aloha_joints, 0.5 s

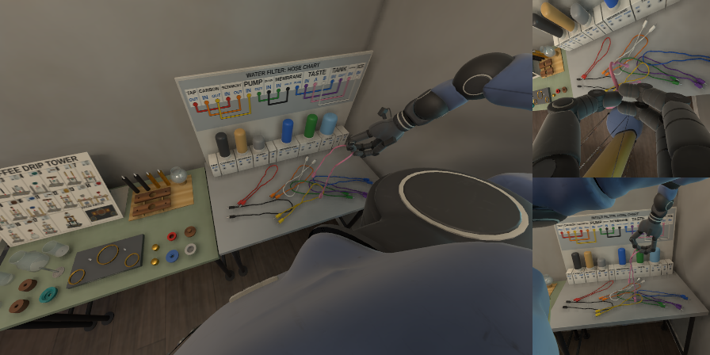R joints 73 127 -80 137 -52 9 -132, 353 -622 409, 44 18 -88, -46 -79 -39, 0, tips 0 -11 159, 15 5 161, -15 5 160. Torso joints 875. Base. Head -34 52. Camera 112 -53 904, 51 -35 -79, -57 -82 -1
[1.280, 2.223, -1.397, 2.396, -0.911, 0.151, -2.301, 0.00, 0.000, -0.011, 0.159, 0.015, 0.005, 0.161, -0.015, 0.005, 0.160, 0.875, 0.000, 0.000, 0.000, -0.601, 0.901]

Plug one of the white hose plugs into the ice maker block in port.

[1.280, 2.224, -1.397, 2.396, -0.910, 0.151, -2.302, 0.00, 0.000, 0.004, 0.149, 0.015, -0.007, 0.153, -0.015, -0.007, 0.153, 0.875, 0.000, 0.000, 0.000, -0.601, 0.901]
